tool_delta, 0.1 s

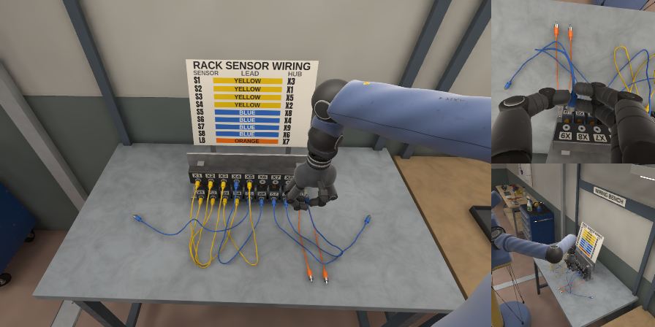R 184 658 497, 0 100 0, -100 0 1, 4, tips 0 -15 158, 15 10 160, -15 14 160. Base. Camera 853, 0 70 72, 100 0 0

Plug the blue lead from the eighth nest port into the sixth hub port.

R500566523490503494496t500513492i500488493m500487493 B500500500
